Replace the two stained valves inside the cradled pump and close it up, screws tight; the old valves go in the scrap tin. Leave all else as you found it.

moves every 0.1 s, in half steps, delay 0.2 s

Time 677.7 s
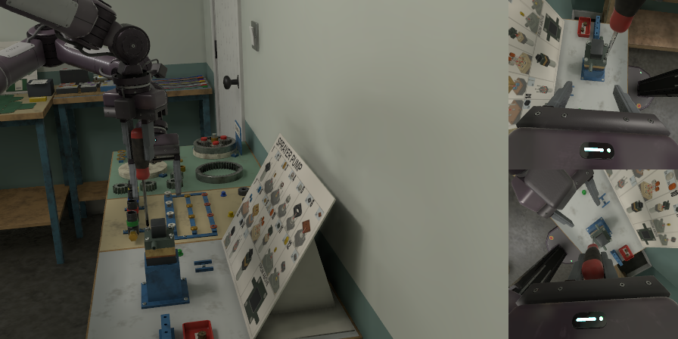C519 R443588526501600500597499475029e398496459 L446616545510582443402500482079e372544621

R499498497500384500500e504504506
R499498497500384500500e504504506
R497498497500394500500e499502508
R497498497500434500500
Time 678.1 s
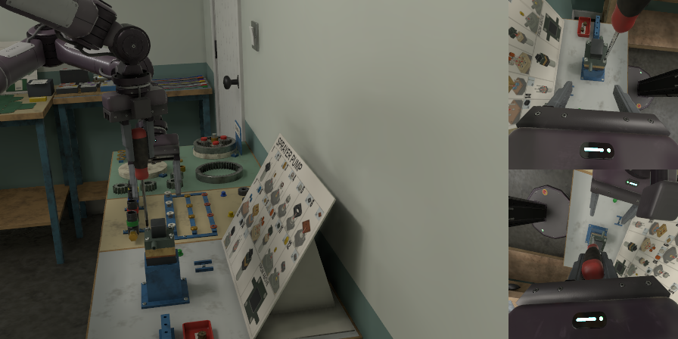C519 R443588526500600501587499549029e399496458 L446616545510582443402500482079e372544621

R497498497500476500500
hold
hold
R499508497
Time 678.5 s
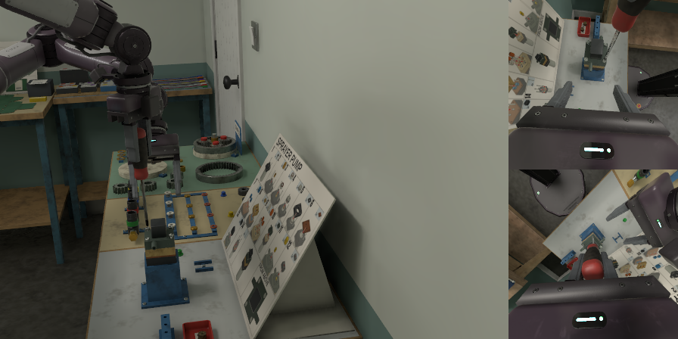C519 R443588526500600501542499591029e398496459 L445616545510582443402500482079e372544621

R499514497500508500500
R497510497500548500500
R497506497500592500500
R499506497500612500500
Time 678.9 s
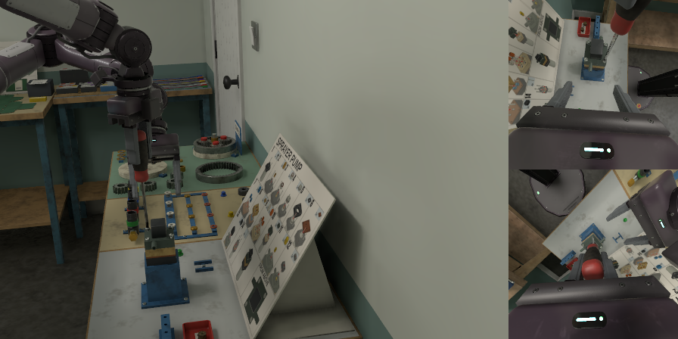C519 R443589526500600501544500590029e399497459 L445616545510582443402500482079e372544621

R499506497502616501500
R499506497502616501500
R499506497500616500500
R499506497501616498500
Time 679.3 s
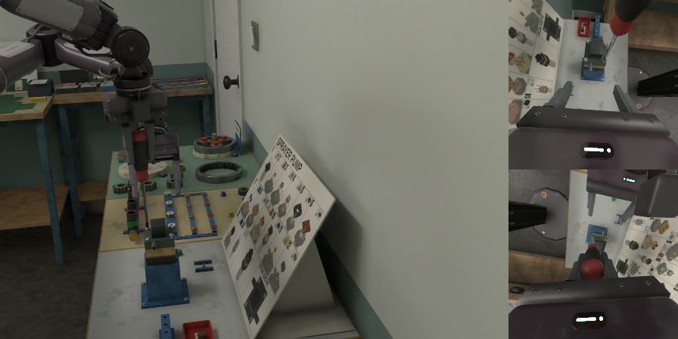C519 R443589526500600500590499544029e404500457 L445616545510582443402500482079e373544621

R497506497501616498500
R497506495501618498500
R499506496502618501500e521522500
R499506496502616501500e511514504
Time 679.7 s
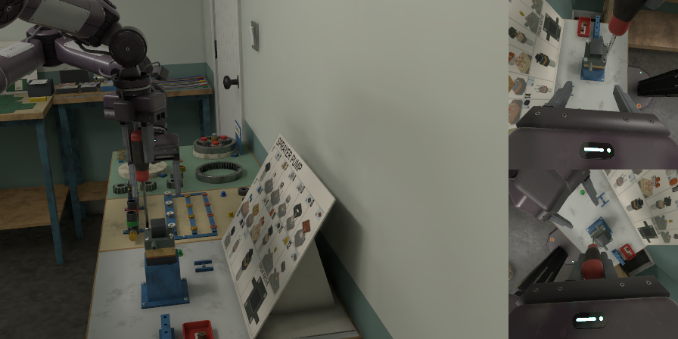C519 R443589526501600500592499460029e411505456 L445616545510582443402500482079e373544621

R497506497500616500500e504508508
R497506497500616500500e501502509
R497506497500616500500e501502509
R497506497500616500500e501504509
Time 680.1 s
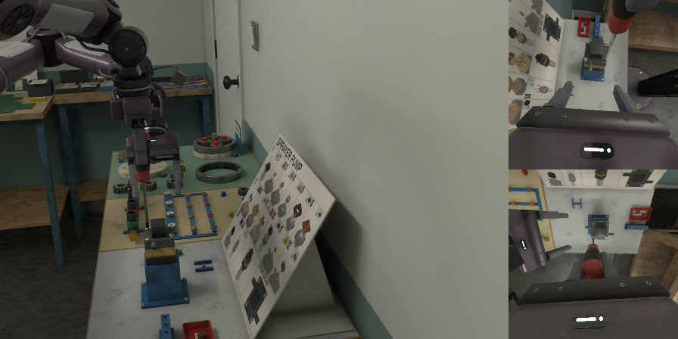C519 R443589526501600500517500402029e413508456 L446616545510582443402500482079e372544621

R497506497500616500500e504506508
R497506497500616500500e504506508
R497506497500618500500e502504507
R497506497500618500500e503504505
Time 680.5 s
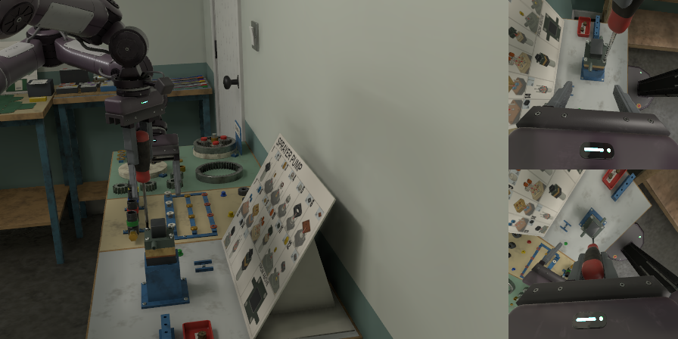C519 R443589526501600499445500417029e413507456 L445616545510582443402500482079e372544621

R497506497500616500500e507508504
R497506497500616500500e505508504
R499504497500608500500
R499498497500568500500
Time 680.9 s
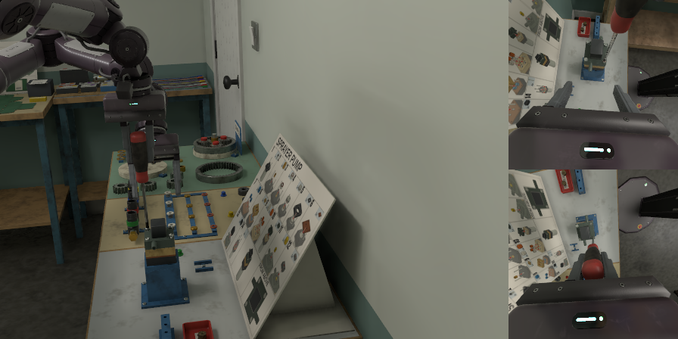C519 R443589526500600499400500500029e413508456 L445616545510582443402500482079e372544621

R497490495500518500500
R497490497502456501500
R497492497500408500500
R497496497500390500500
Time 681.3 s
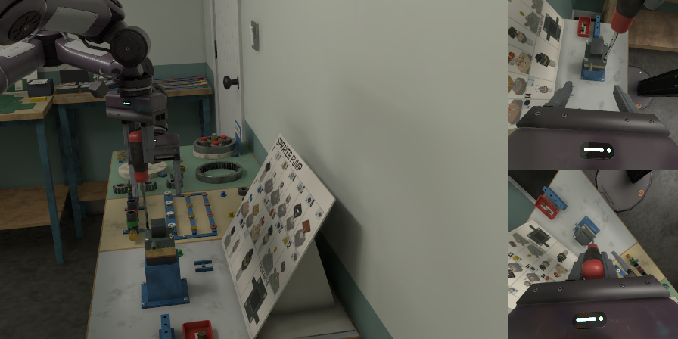C519 R443589526499600499412500548029e414509456 L446616545510582443402500482079e372544621

R497498497500386500500e471476512
R499500497500386500500
R499498497500386500500
R499498497500386500500
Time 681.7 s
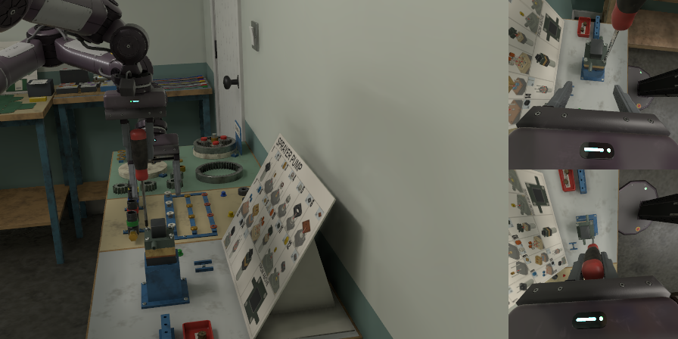C519 R443588526500600499404499473029e409504457 L445616545510582443402500482079e372544621

R497498495501386498500
R497498497500384500500e467478510
R499498497500386500500
R497498497500386500500e482492509
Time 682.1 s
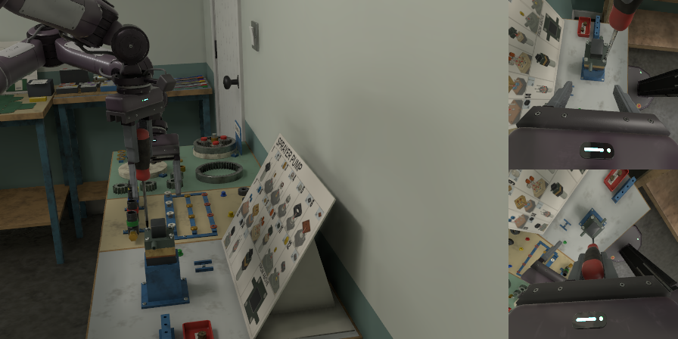C519 R443588526501600499458499409029e403500458 L446616545510582443402500482079e372544621

R497498497500386500500e497500503
R499498497500386500500e504502501
R499498497502386501500e504502501
R499500497500386500500e501502503
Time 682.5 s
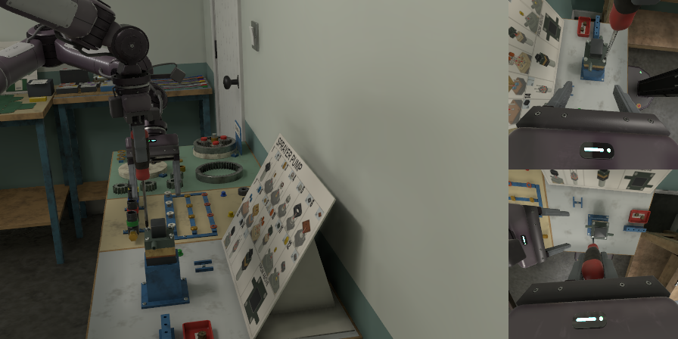C519 R443588526501600499543499410029e398497459 L445616545510582443402500482079e372544621

R499498497500386500500e501502504
R496498499500384500500e505504504
R496498499500384500500e505504504
R497498497500386500500e500502506
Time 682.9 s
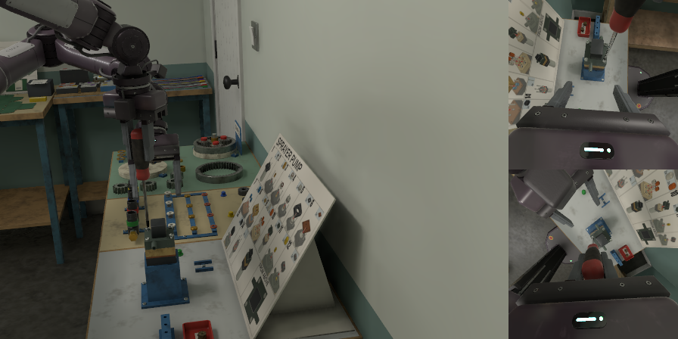C519 R443588526501600500597499474029e398496459 L446616545510582443402500482079e372544621

R499498497500386500500e500502506
R499498497500384500500e504506506
R497500497499392502500e509506505
R497506497500434500500
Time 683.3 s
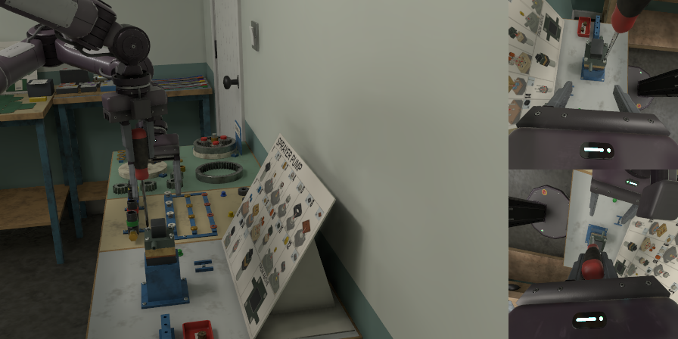C519 R443588526501600501582499558029e398496458 L446616545510582443402500482079e372544621

R499512497500484500500
R499510497500544500500
R497506497500592500500
R499506497500612500500
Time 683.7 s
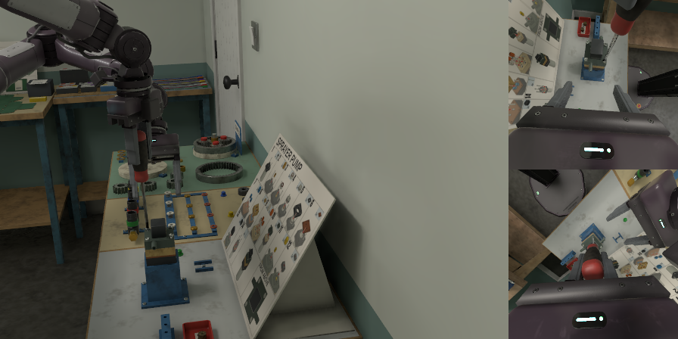C519 R443589526500600501544500590029e399497459 L445616545510582443402500482079e372544621

R499506497500616500500
R499506497500618500500
R497506497501618498500
R497506495501618498500
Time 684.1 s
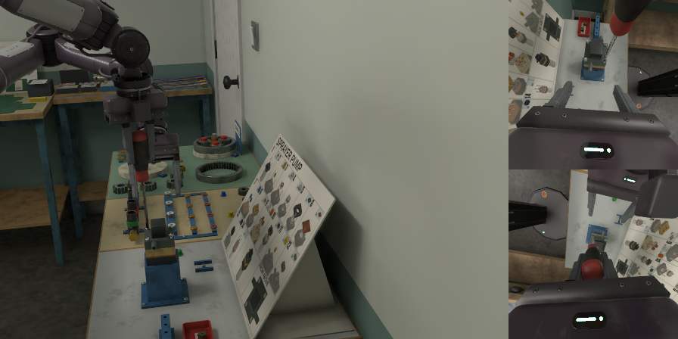C519 R443589526500600500594500535029e405500457 L445616545510582443402500482079e373544621

R499506496502618501500
R499506496500616500500e525526500
R497506497500616500500e517520506
R497506497501618498500e509512505
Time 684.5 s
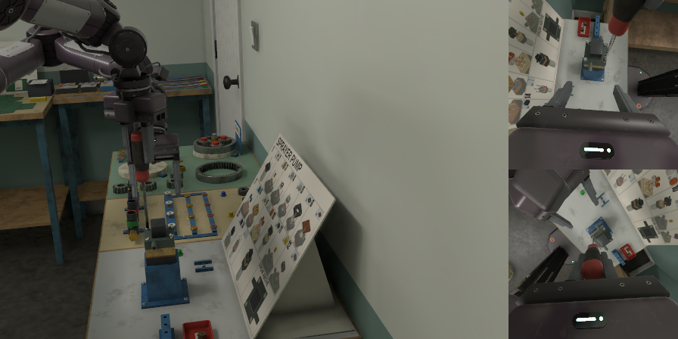C519 R443589526501600500592499460029e411506456 L445616545510582443402500482079e373544621

R497506497501618498500e502506507
R497506497500618500500e502506507
R499506496500616500500e502504507
R499506496500616500500e499502508
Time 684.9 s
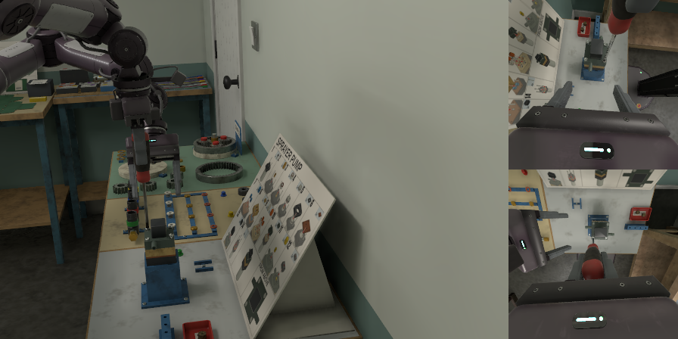C519 R443590526501600500528499404029e413508456 L445616545510582443402500482079e372544621

R497506497500618500500e500502506
R497506497500618500500e504506506
R497506497500618500500e506508506
R497506497500618500500e503504505
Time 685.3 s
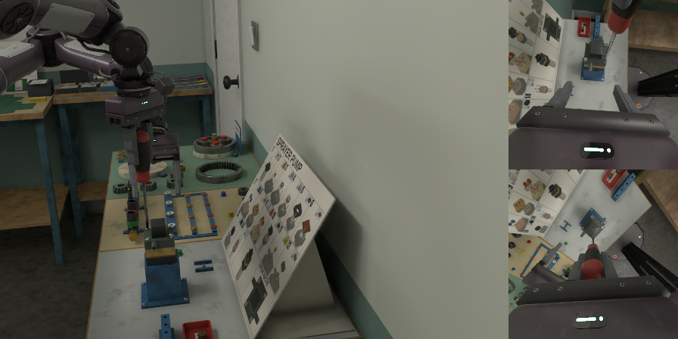C519 R443590526500600499436500423029e413507456 L445616545510582443402500482079e372544621

R497506497500616500500e503504505
R497506497500616500500e503504505
R497506497500610500500e505506504
R497506497500570500500
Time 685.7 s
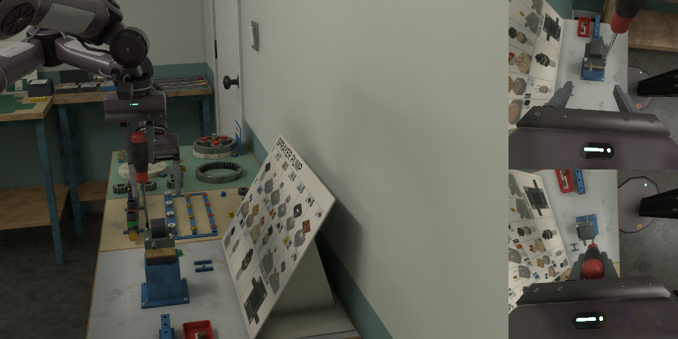C519 R443590526500600499400500500029e413508456 L445616545510582443402500482079e372544621

hold
hold
hold
R497498497
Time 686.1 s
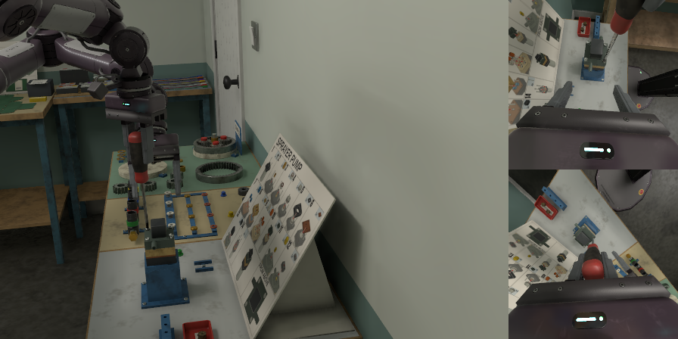C519 R443590526500600500413500549029e414508456 L445616545510582443402500482079e372544621

R497490497500494500500
R497490497499454502500
R497494497499410502500e474478510
R497496497500390500500
R497496497501386498500
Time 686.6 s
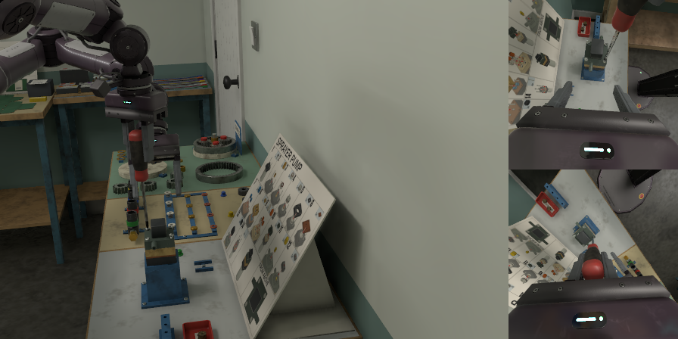C519 R443589526499600499407499536029e412507456 L446616545510582443402500482079e372544621

R499498497501384498500
R499498496500384500500e469480511
R499500497500386500500
R499498497500386500500
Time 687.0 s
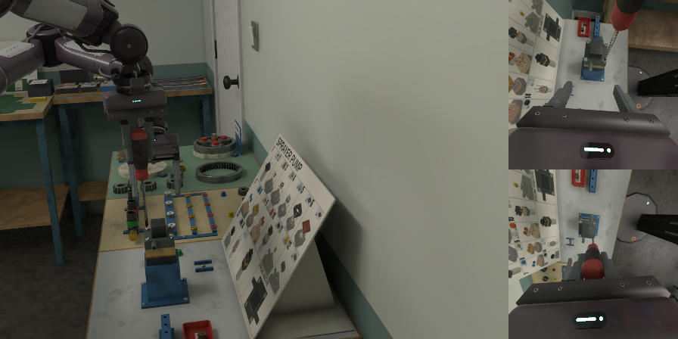C519 R443588526500600499412500453029e406501458 L445616545510582443402500482079e372544621

R499498497500386500500
R499498497500386500500e487494506
R497498497500386500500e499500504
R497498497500386500500e501500503
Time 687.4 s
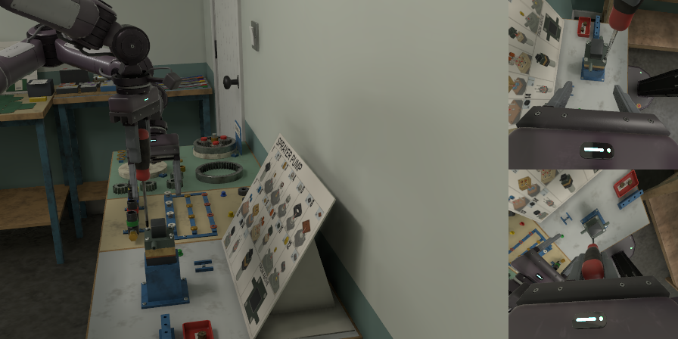C519 R443588526501600499469499405029e399497459 L446616545510582443402500482079e372544621

R499498497500384500500e503502503
R499498497500384500500e503504503
R498498499500386500500e501502503
R497498497500386500500e501502504
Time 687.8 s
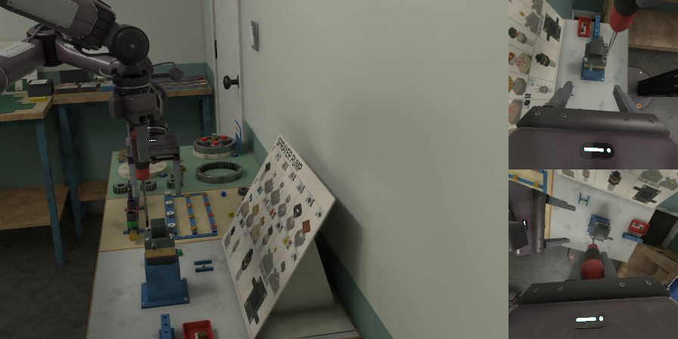C519 R443588526501600499561499421029e399497459 L446616545510582443402500482079e372544621

R497498497500386500500e503502503
R497498497499384502500e505504504
R499498497499384502500e504504506
R499500497500384500500e503504505
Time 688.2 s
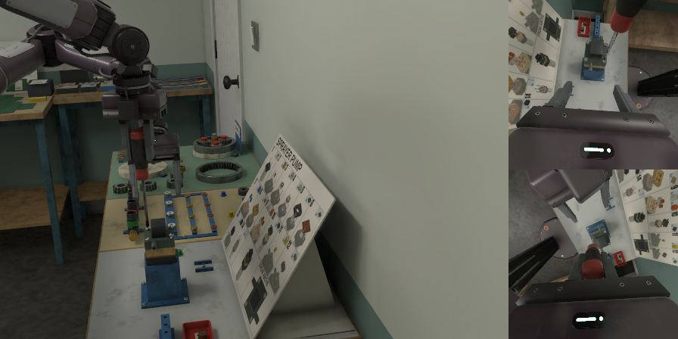C519 R443588526501600500600499496029e398496458 L445616545510582443402500482079e372544621

R496498499500384500500e503504503
R497498497500394500500e505504504
R497506497500434500500
R499514497500484500500
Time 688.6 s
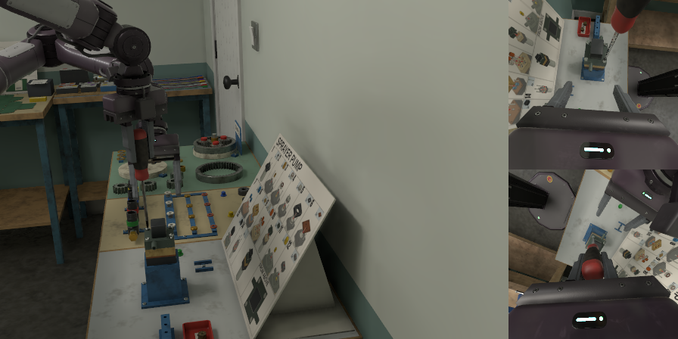C519 R443588526500600501567499574029e399497458 L446616545510582443402500482079e372544621

R499510497500544500500
R499506497500592500500
R499506497500612500500
R499506497500616500500
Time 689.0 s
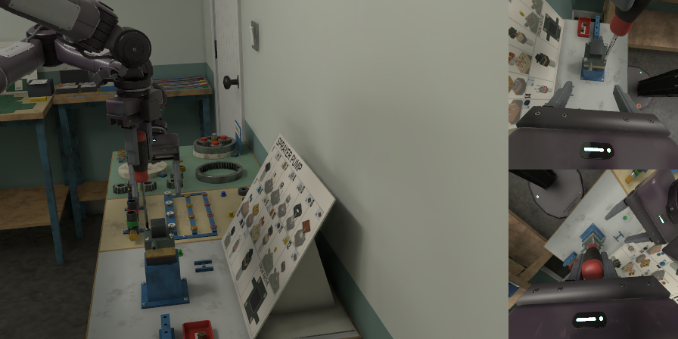C519 R443590526500600501555500583029e400497458 L445616545510582443402500482079e372544621

R499506497501618498500
R497506495501618498500
R497506495503618499500
R499506496500618500500
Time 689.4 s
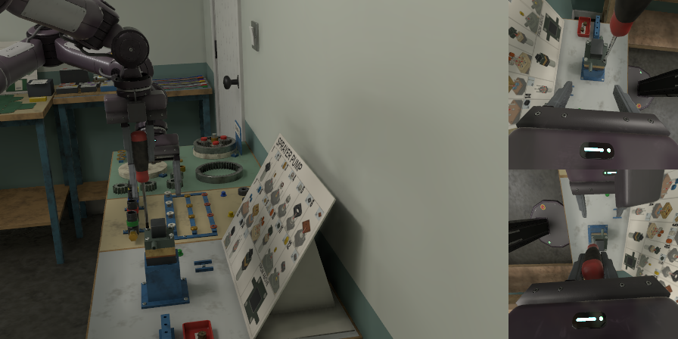C519 R443590526501600500599499513029e407502457 L445616545510582443402500482079e373544621

R499506497500618500500e523526505
R499506497500616500500e513516504
R497506495500616500500e509512505
R497506495501618498500e506508506
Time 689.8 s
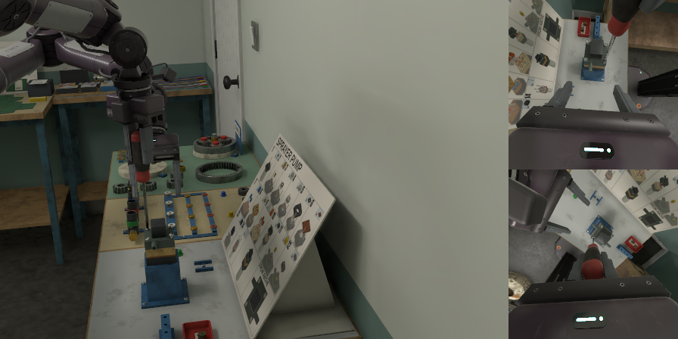C519 R443590526501600500574499432029e412507456 L446616545510582443402500482079e373544621

R497506497500618500500e504504508
R497506497500618500500e499502508
R497506497500618500500e501506509
R497506497500616500500e504506508
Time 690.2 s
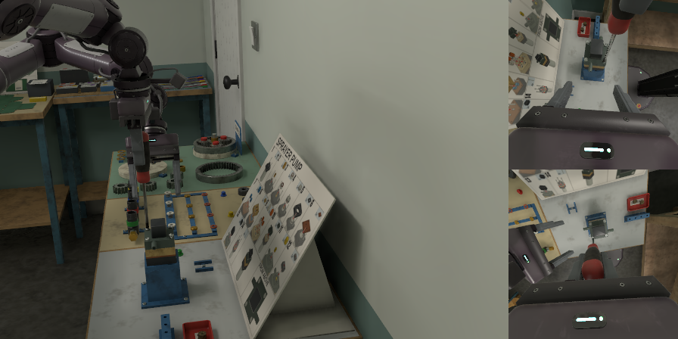C519 R443590526501600500507500400029e413508456 L445616545510582443402500482079e372544621

R497506497500616500500e502504507
R497506497500618500500e502504507
R497506497500618500500e503504505
R497506497500618500500e507508504
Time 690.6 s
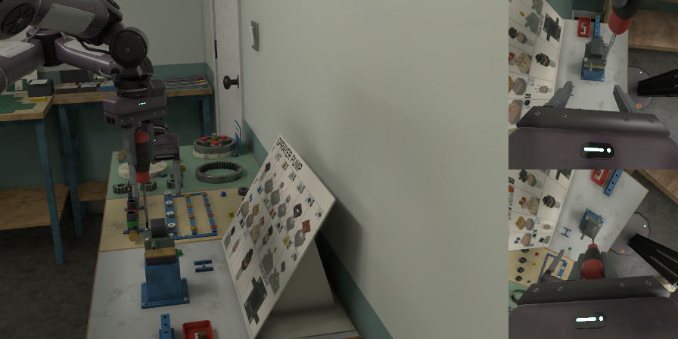C519 R443590526500600499421500439029e413507456 L445616545510582443402500482079e372544621

R497506497500618500500e505508504
R499504497500608500500
R497498497500568500500
R497490497500518500500
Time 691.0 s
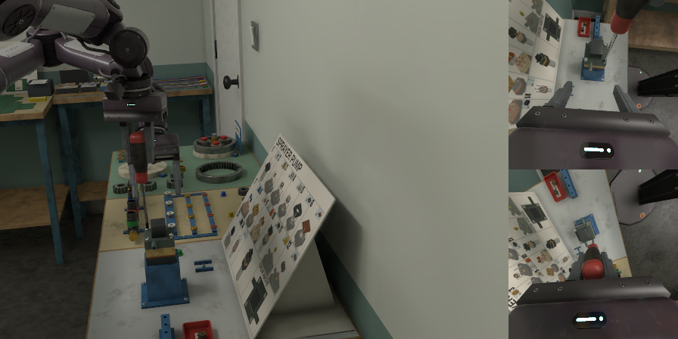C519 R443590526500600499402500522029e413508456 L445616545510582443402500482079e372544621

R497490497502458501500
R497492497500410500500
R497496495500390500500
R497498497500386500500e473476512
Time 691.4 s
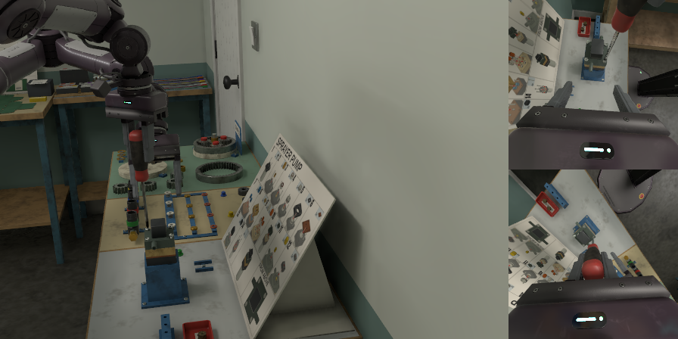C519 R443589526499600500407500536029e414508456 L446616545510582443402500482079e372544621

R499500497500384500500
R499500497500386500500
R499498497500386500500
R497498497500386500500e467478510
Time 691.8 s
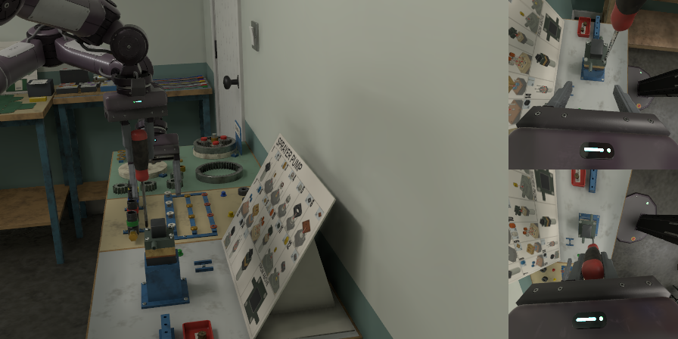C519 R443589526500600499412499453029e408503457 L445616545510582443402500482079e372544621

R497498497500386500500
R497498497500386500500
R499498497502386501500e486492506
R499498497502386501500e497498501
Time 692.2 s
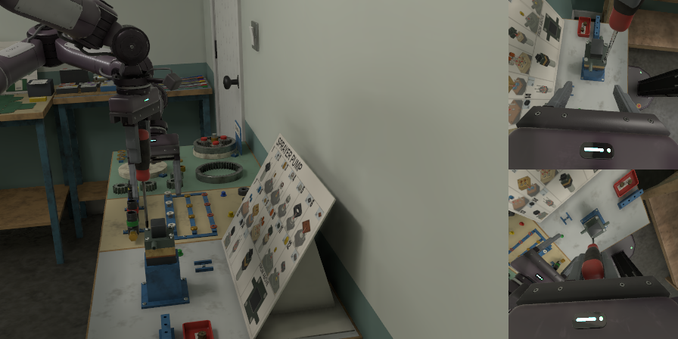C519 R443589526501600499479499402029e401498459 L446616545510582443402500482079e372544621

R499498497500384500500e501502503
R499498497501384498500e501502503
R499498497500386500500e501502503
R497498497500386500500e505504504
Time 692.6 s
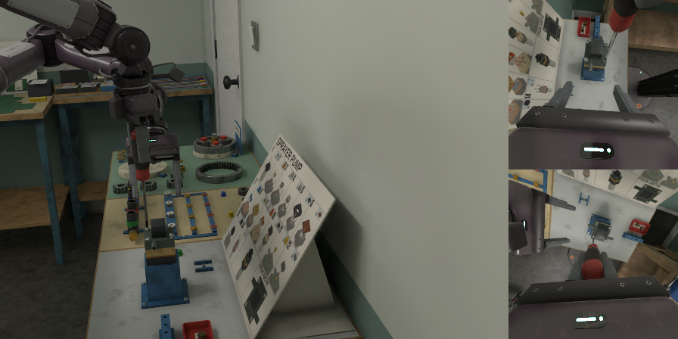C519 R443589526501600500561499421029e399497459 L446616545510582443402500482079e372544621

R496498499500384500500e506504502
R496498499500384500500e503504503
R499498497500386500500e501502504
R499498497500386500500e503504505
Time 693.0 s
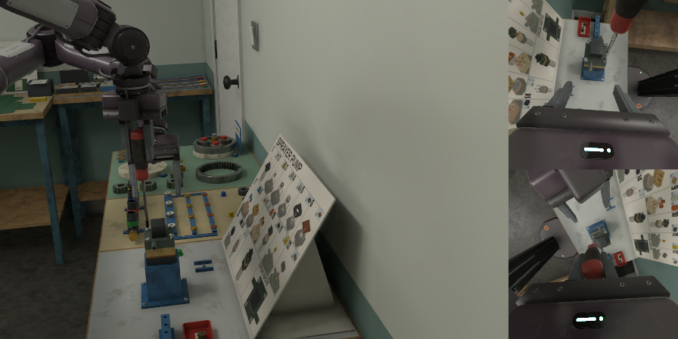C519 R443589526501600500600499496029e399497458 L445616545510582443402500482079e372544621

R497498497500384500500e503504505
R497498497499392502500e499502508
R499498497500434500500
R499498497500478500500
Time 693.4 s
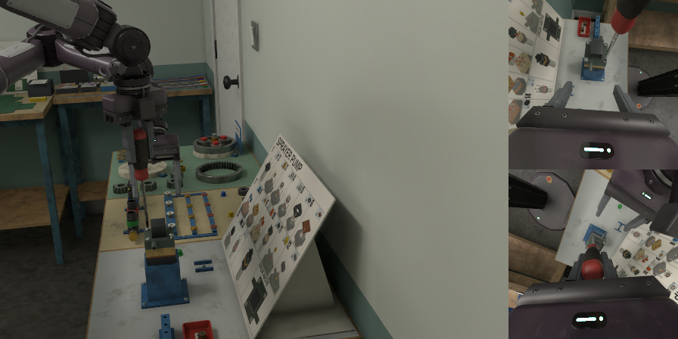C519 R443589526500600501567499574029e399497458 L446616545510582443402500482079e372544621

R497498497500496500500
R497498497
R497500497
R497508497
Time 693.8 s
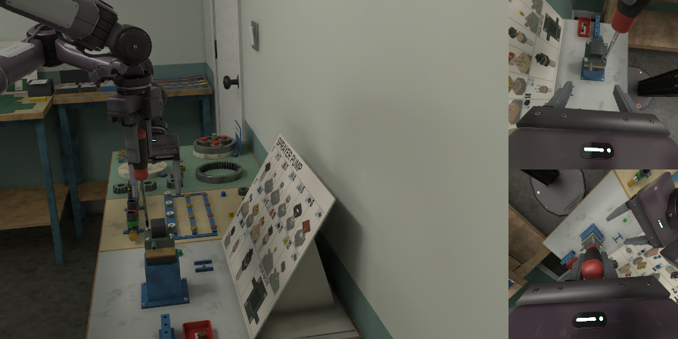C519 R443588526500600501542500591029e398496459 L446616545510582443402500482079e372544621

R497514497500508500500
R499510497500550500500
R499506497500594500500
R499506497500614500500
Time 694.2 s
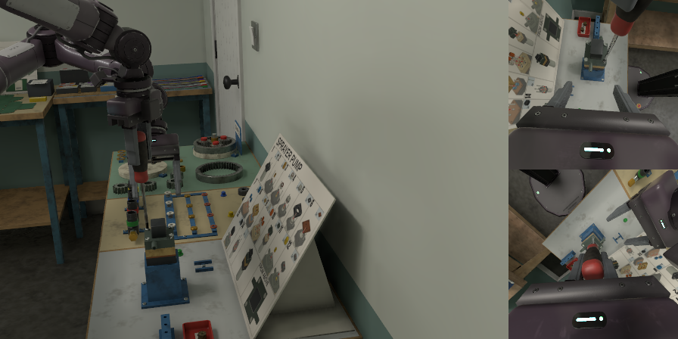C519 R443590526500600501544499590029e398497459 L445616545510582443402500482079e372544621

R499506497500614500500
R499506496500588500500
R499506496500556500500
R497506495501542498500
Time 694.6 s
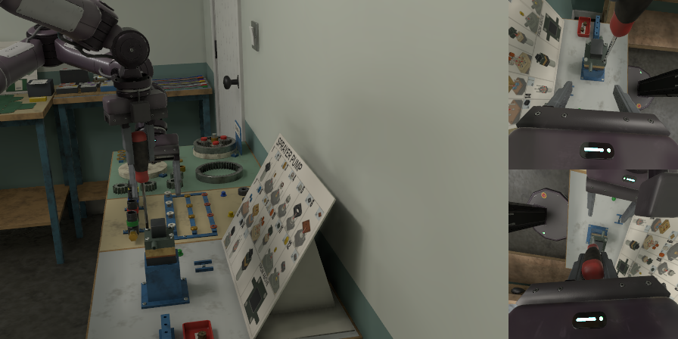C519 R443590526500600500594500534029e404500457 L445616545510582443402500482079e373544621

R497506497501540498500
R499506497500542500500
R499506497500546500500
R499506497500572500500
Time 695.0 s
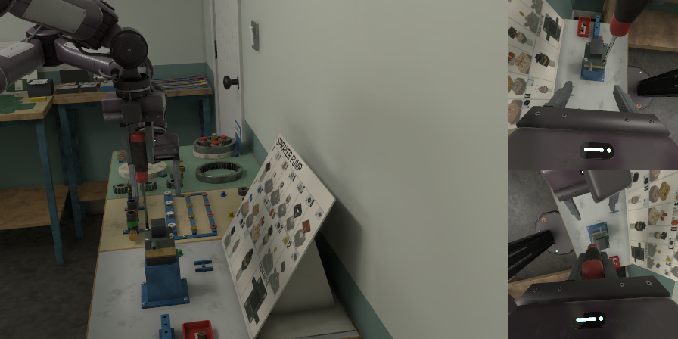C519 R443590526501600501600499501029e407502456 L445616545510582443402500482079e373544621

R499506496501602498500
R497506495501616498500
R499506496500620500500e520522502
R499506496500620500500e508510507
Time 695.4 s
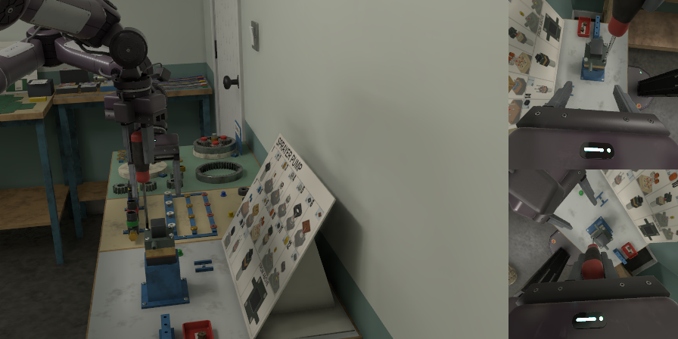C519 R443590526501600500585499447029e411505456 L445616545510582443402500482079e373544621

R497506497500620500500e501504509
R497506497500620500500e501504509
R497506497500620500500e501504509
R497506497500620500500e499504508
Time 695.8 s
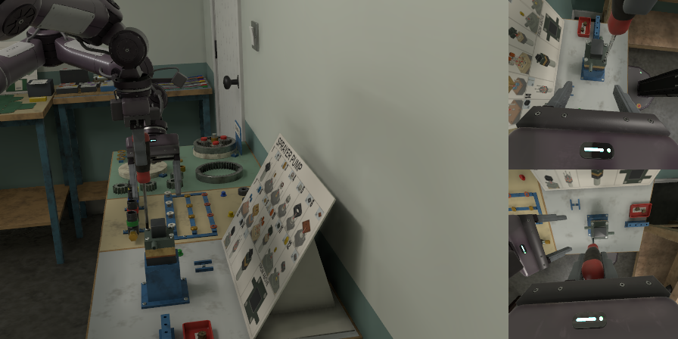C519 R443590526501600500511500401029e413508456 L446616545510582443402500482079e373544621

R497506497500614500500e504508506
R497506497500586500500e504506506
R497506497500558500500
R497506497500546500500e504506506
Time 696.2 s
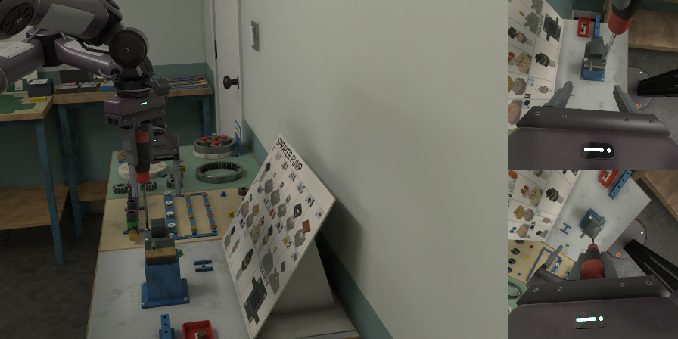C519 R443590526501600499431500428029e413508456 L445616545510582443402500482079e372544621

R499506496500542500500
R499506496500542500500e499500504
R499498497500498500500e501502504
Re503506505
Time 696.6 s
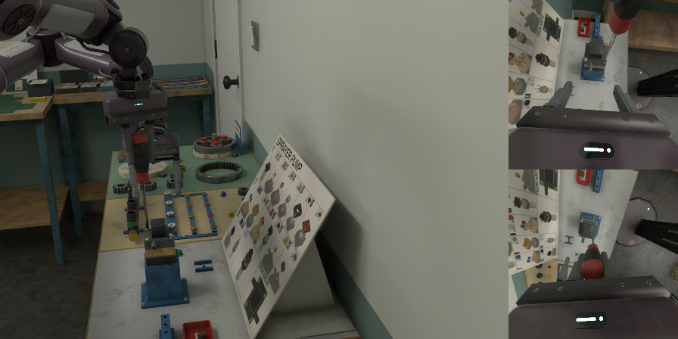C519 R443590526501600499409500457029e413508456 L445616545510582443402500482079e372544621

hold
hold
hold
R497502497500530500500e499498504
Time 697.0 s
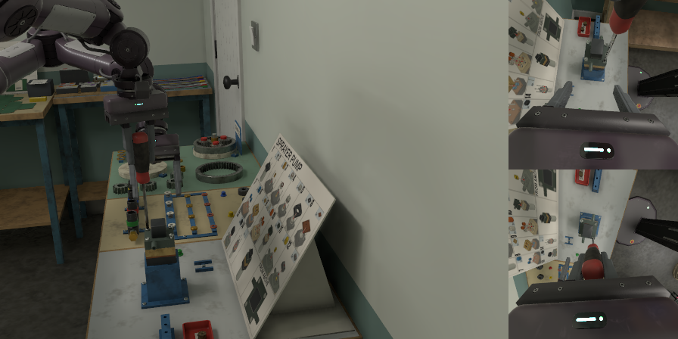C519 R443590526500600499410500456029e413508456 L446616545510582443402500482079e372544621

R497506495502554501500
R497506495500540500500
R497506497500514500500
R499506497500494500500
